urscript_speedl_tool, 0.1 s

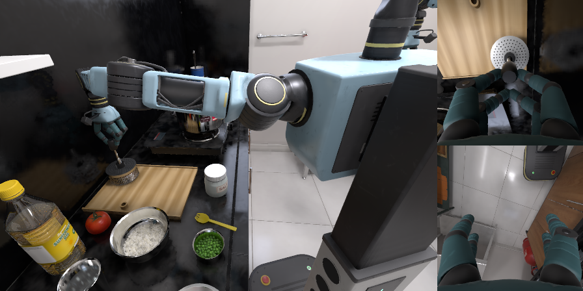R 648 198 792, 0 100 0, -98 0 -22, 112, tips 19 -66 131, 19 66 131, -19 66 131, -19 -66 131. L -403 359 638, 0 100 0, -97 0 23, 20, tips 19 17 130, 19 -19 131, -19 -5 127, -19 5 126. Base. Camera 535, -3 54 84, 100 5 0

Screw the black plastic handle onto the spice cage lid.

speedl(in_tool([0.000, 0.000, 0.000, 0.00, 0.00, 0.00]), a=5) # right
rq_move(0) # right
set_thumb([0.000, 0.000, 0.000]) # right
set_index([0.000, 0.000, 0.000]) # right
set_middle([0.000, 0.000, 0.000]) # right
set_ring([0.000, 0.000, 0.000]) # right
speedl(in_tool([0.002, -0.022, 0.026, 0.00, 0.00, 1.21]), a=5) # left
rq_move(244) # left
set_thumb([0.000, -0.011, -0.004]) # left
set_index([0.000, 0.000, 0.000]) # left
set_middle([0.000, 0.000, 0.000]) # left
set_ring([0.000, -0.009, 0.013]) # left
set_base([0.000, 0.000, 0.00])
